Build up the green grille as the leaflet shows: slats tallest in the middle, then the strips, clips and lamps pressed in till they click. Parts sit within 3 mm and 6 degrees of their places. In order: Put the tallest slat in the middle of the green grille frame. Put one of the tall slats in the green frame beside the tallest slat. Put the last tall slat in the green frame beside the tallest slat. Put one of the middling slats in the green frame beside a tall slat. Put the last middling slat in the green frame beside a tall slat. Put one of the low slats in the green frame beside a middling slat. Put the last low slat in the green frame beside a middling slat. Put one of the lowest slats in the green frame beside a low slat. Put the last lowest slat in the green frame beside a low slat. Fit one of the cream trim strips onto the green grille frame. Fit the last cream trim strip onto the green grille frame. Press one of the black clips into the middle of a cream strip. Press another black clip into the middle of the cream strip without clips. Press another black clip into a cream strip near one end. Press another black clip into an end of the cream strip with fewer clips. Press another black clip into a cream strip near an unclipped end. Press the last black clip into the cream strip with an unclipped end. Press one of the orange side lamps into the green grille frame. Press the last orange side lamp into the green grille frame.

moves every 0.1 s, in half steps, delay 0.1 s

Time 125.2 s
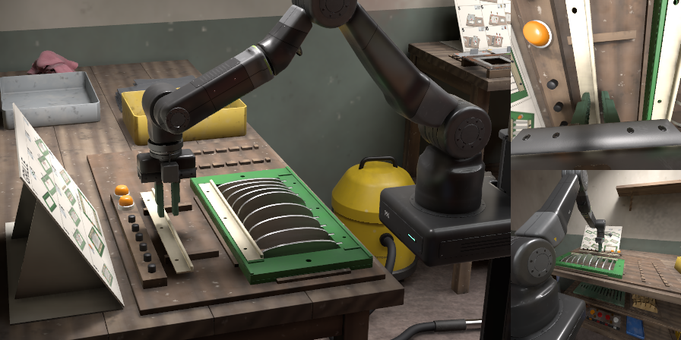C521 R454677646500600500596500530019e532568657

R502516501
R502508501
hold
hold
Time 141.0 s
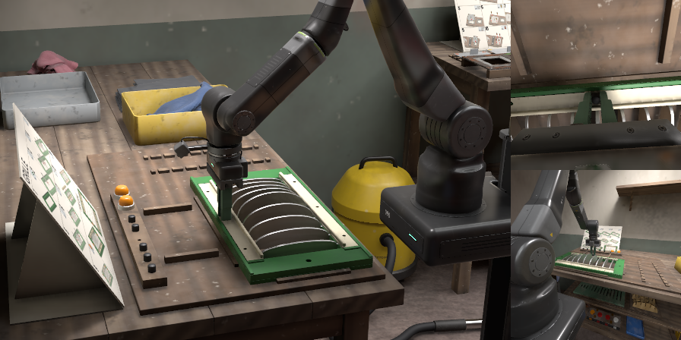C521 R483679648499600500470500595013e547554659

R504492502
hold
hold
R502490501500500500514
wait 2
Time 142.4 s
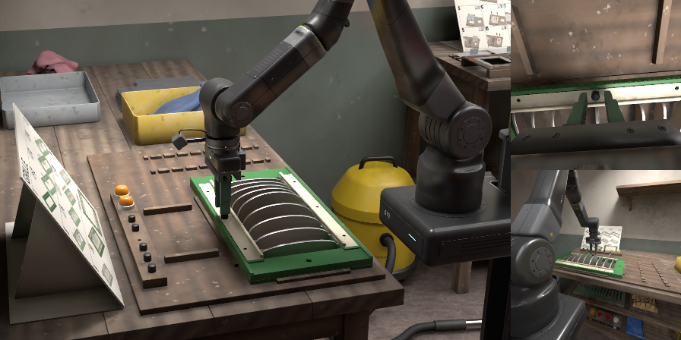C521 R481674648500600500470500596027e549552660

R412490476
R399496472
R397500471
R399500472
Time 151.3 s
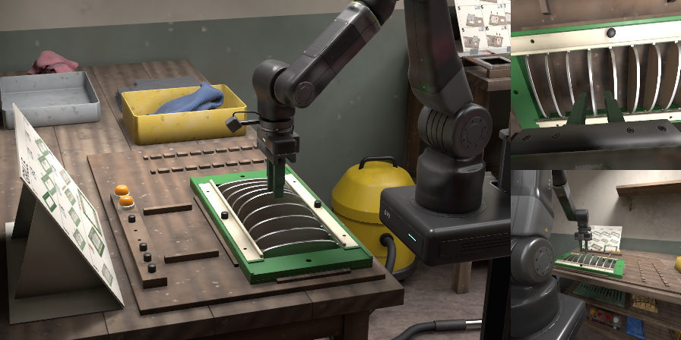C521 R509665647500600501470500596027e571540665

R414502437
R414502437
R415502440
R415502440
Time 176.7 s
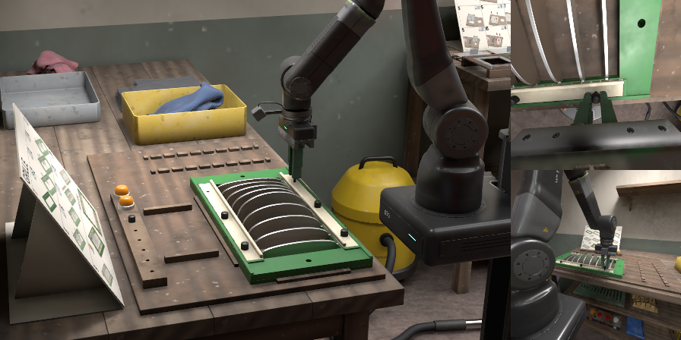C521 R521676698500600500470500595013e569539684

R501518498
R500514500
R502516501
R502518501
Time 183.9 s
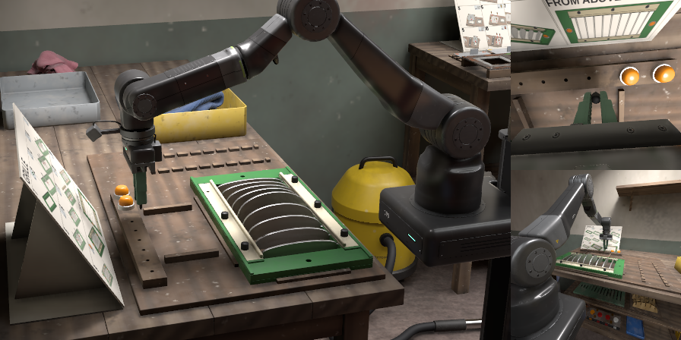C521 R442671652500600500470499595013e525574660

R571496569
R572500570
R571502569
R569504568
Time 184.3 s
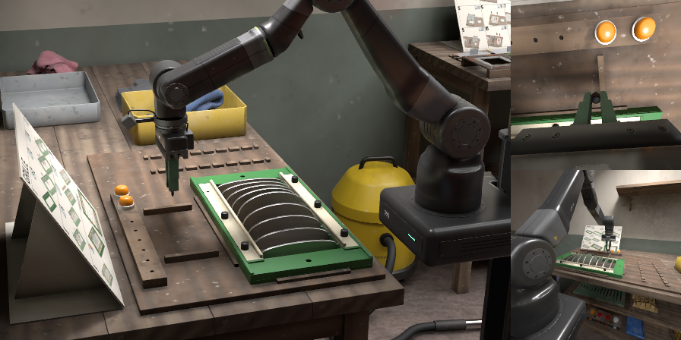C521 R457670668500600500470500595013e534562668

R567504563
R559504555500502500500
R543506542
R526506526
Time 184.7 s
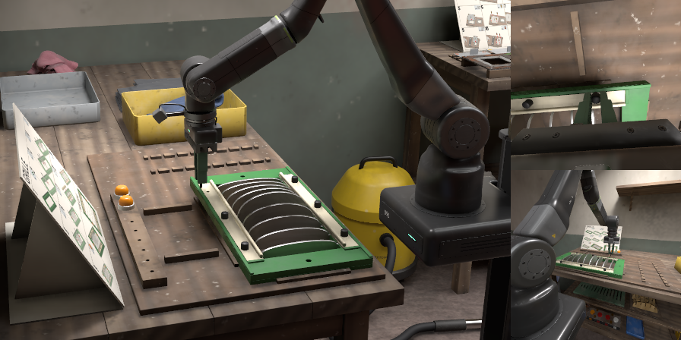C521 R469671680499600500471500596013e542555675

R512502512
R506500502
hold
hold
R502506501
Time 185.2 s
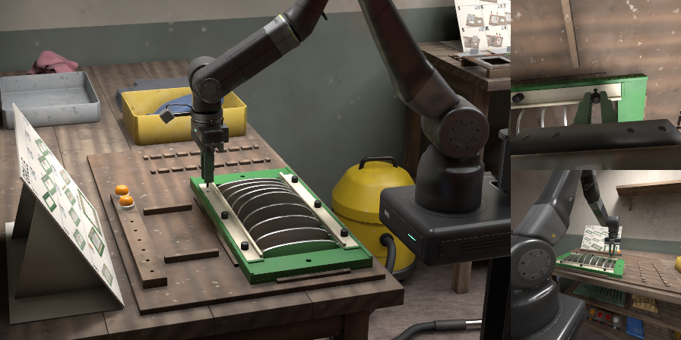C521 R473672683500600500471500596013e543553676

R502516501
R503522499
R503524499
R503522499
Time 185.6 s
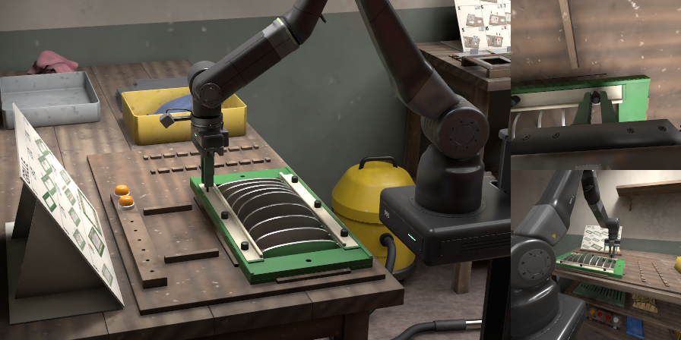C521 R473675683500600500471500596013e541555676

R502516501
R502512501
R502518501
hold
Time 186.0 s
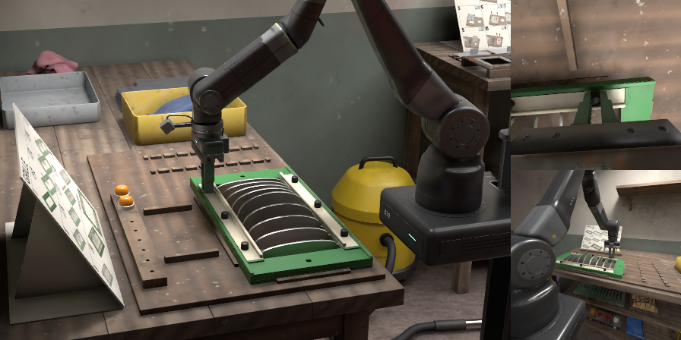C521 R473679683499600500471500596013e539556676

hold
R504504502
R504494502
R504492502
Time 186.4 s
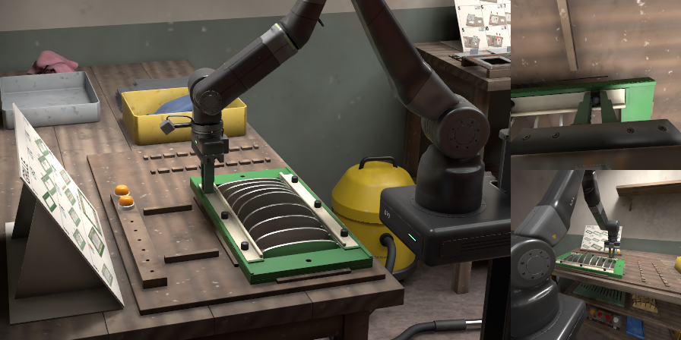C521 R473679683500600500471500596013e539556676

hold
hold
R504490502500500500514
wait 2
R502492501
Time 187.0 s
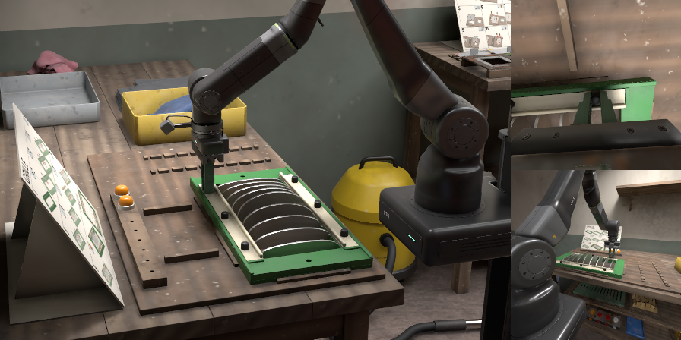C521 R473679683500600500471500596017e540556676

hold
hold
R503492499
R503482499
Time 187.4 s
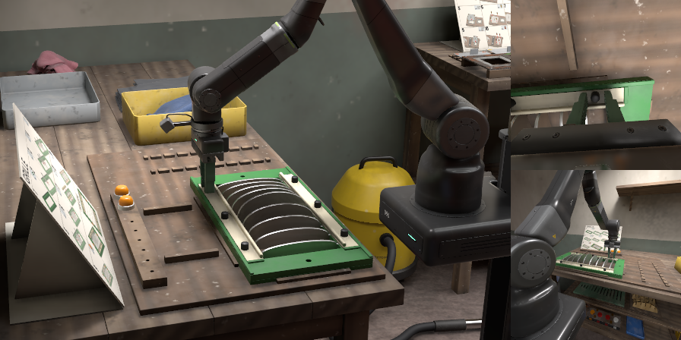C521 R473678683500600500471500596027e540556676

R494478499500500500521
R481478498
R458480495
R431484493
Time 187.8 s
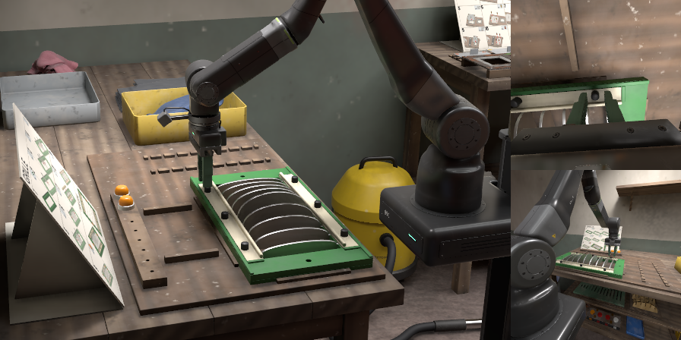C521 R470674683500600500471500596029e541555676

R414488492
R408490491
R408490491
R406492491
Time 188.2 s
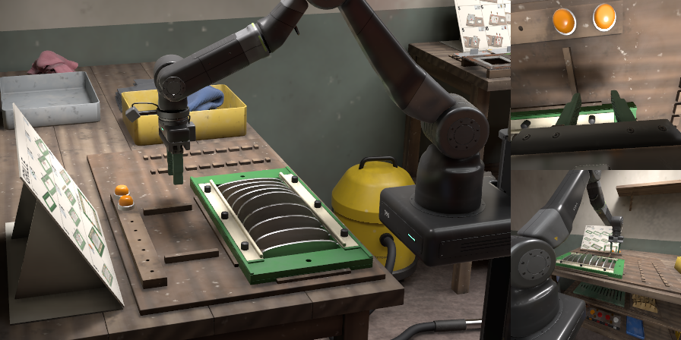C521 R452671681500600500471500596048e531564675

R411496490
R417498491
R433500493
R457506495
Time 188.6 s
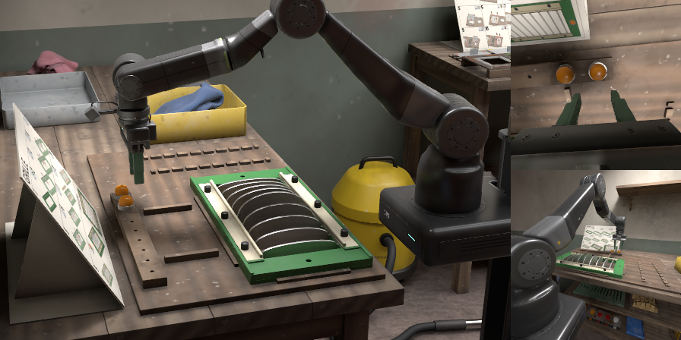C521 R432670679500600500471500596048e519578674

R479506498
R494500499
hold
R503498499
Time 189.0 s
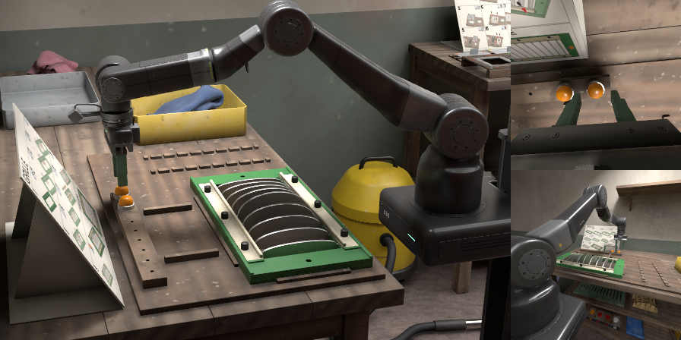C521 R425671679500600500471500596048e514585674

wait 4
R503498499
hold
hold
R503514499
R503530499
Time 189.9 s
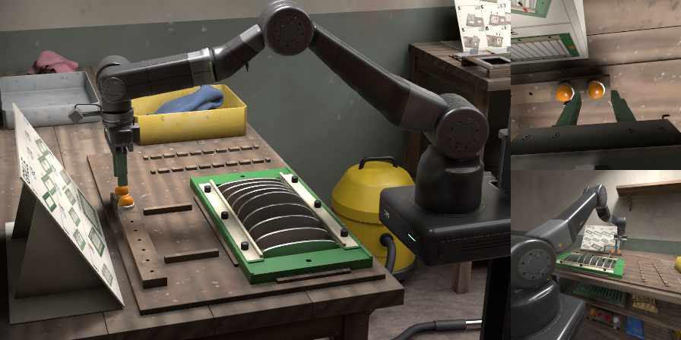C521 R425671679500600500471500596048e514585673

R503536499
R503534499
R503522499
R503508499
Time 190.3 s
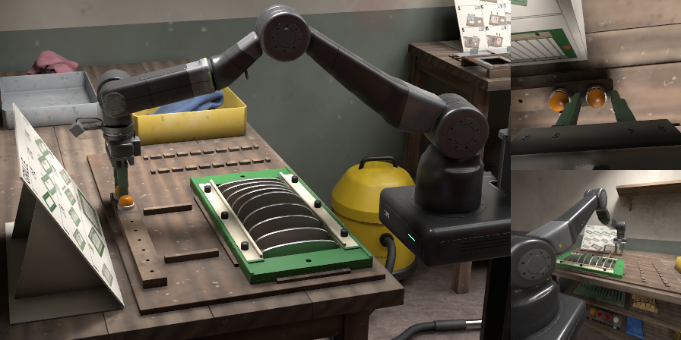C521 R426679679500600500471500596048e513588673

R502500501
hold
R503500499500498500460
R503498499500498500460
R503498499500500500460
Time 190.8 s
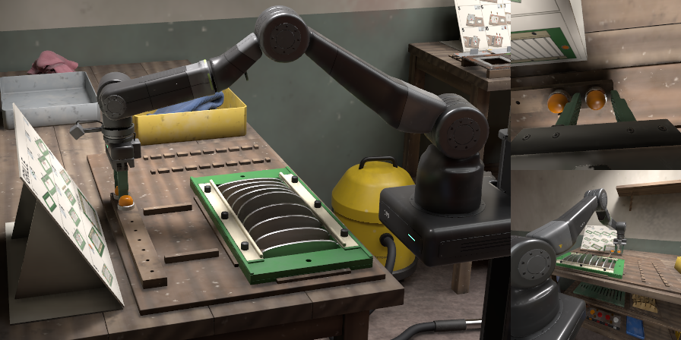C521 R426680679500600500470500596048e512588673

hold
R502498501500500500465
hold
R501490498
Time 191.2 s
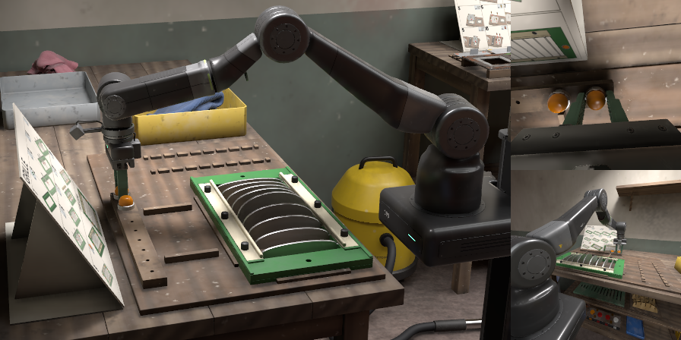C521 R426680679500600500470500596034e512588673

R503476499
R504468500
R507466503
R526466511
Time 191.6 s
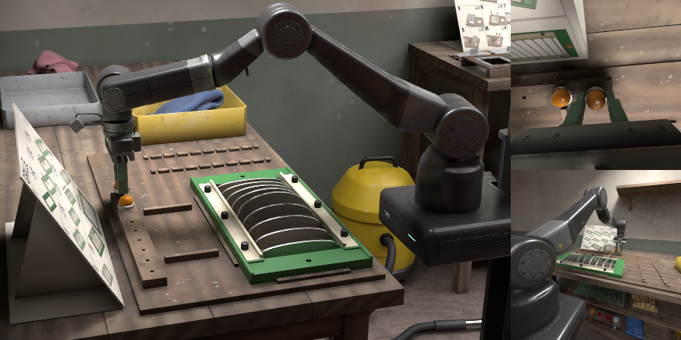C521 R426675679500600500470500595034e513587673

R557470524
R581476534
R593484542
R599490544
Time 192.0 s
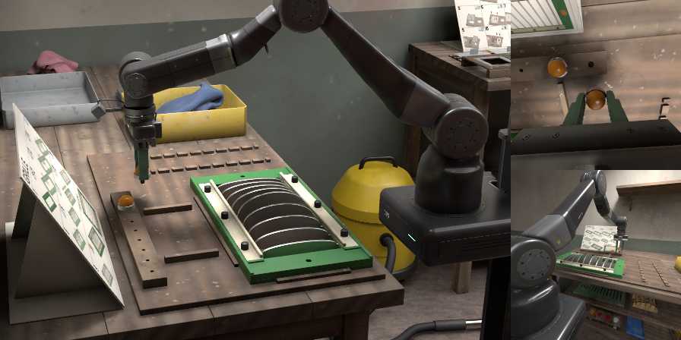C521 R439670685500600500470500595034e522574676

R601496543
R600498545
R600498545
R599498542
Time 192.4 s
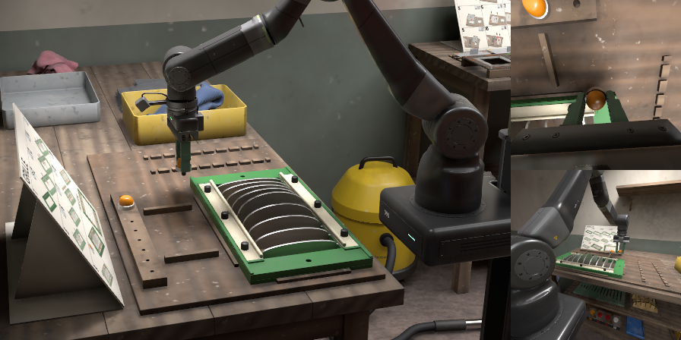C521 R461669695500600500470500595034e535559681

R599500542
R595502542
R588506539
R570510530
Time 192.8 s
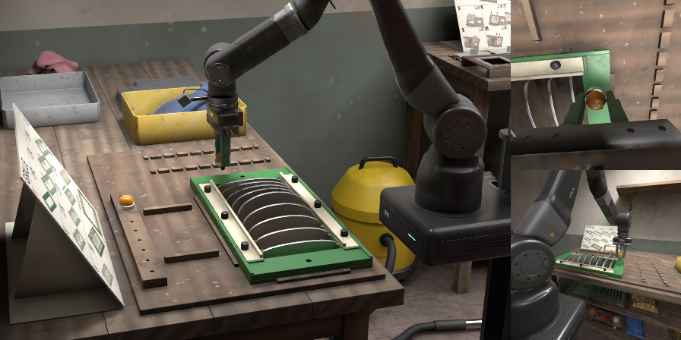C521 R483670704500600500470500595034e548550686

R549514518
R528512512
hold
hold
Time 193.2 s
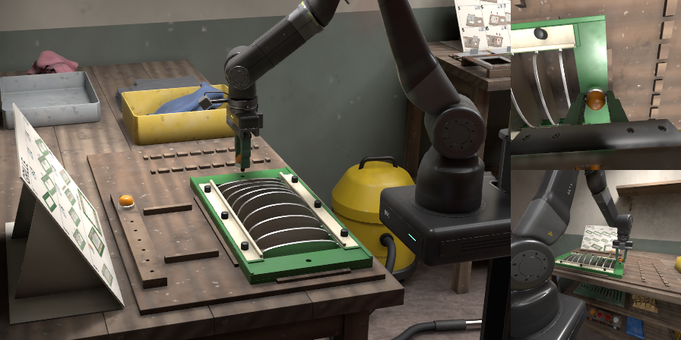C521 R492673708500600500470500596034e552547688

hold
hold
R503508499
R503516499
R501522498
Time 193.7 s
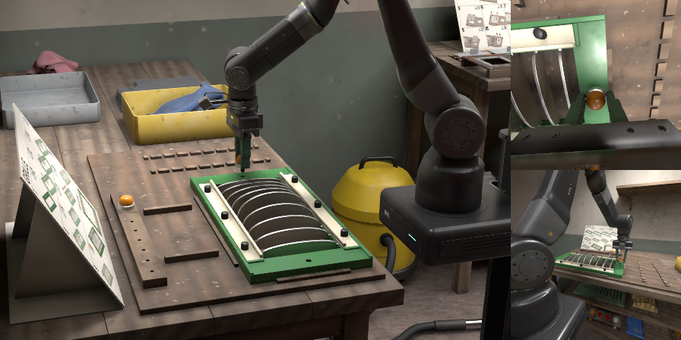C521 R491673708500600500470500595034e552547688

R501524498
R503522499
R503518499
R502514501
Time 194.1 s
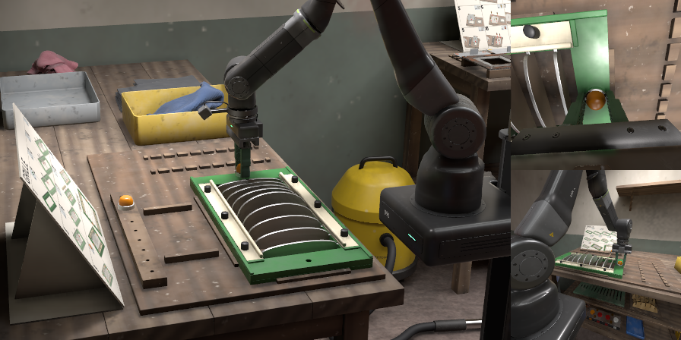C521 R491678708500600500470500595034e548550688

R503516499
hold
hold
R503504499500500500500
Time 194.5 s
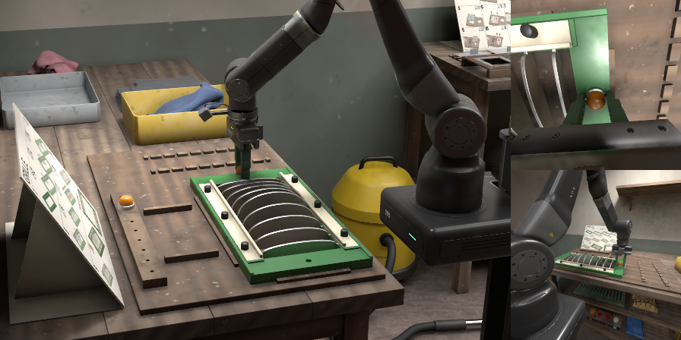C521 R491679708500600500470500595034e547550689

R503494499
R503490499
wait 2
R503490499500500500514
hold
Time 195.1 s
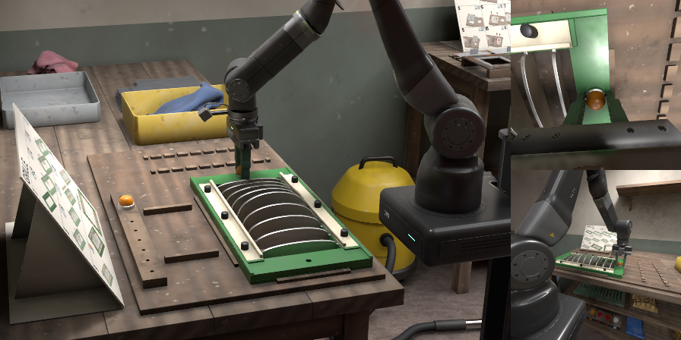C521 R491679708500600500470500595034e548550689

hold
R503492499
hold
hold
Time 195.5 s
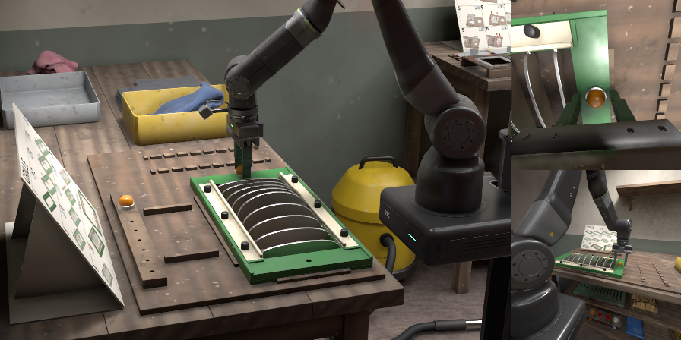C521 R491678708500600500470500595048e549549689

R503494499
R503482499
R499472497
R494468493
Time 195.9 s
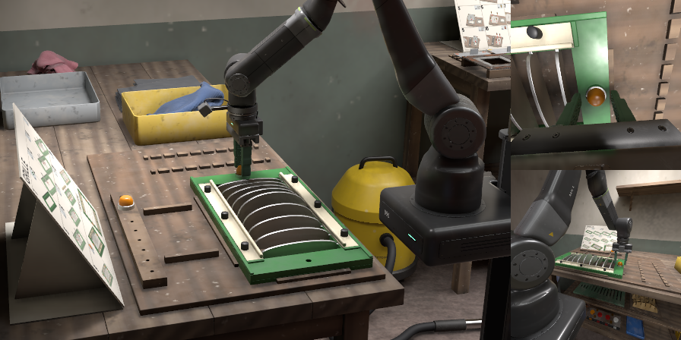C521 R491676708500600500470500595048e550549688

R474470480
R447478460
R426486445
R417490439
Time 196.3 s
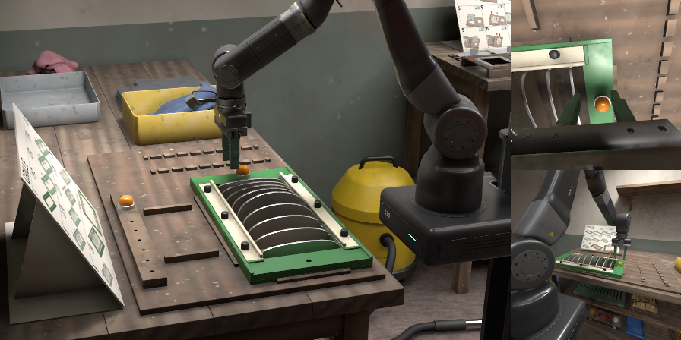C521 R485671703500600500470500595048e550548686

R414494435
R414498435
R414498437
R414498437
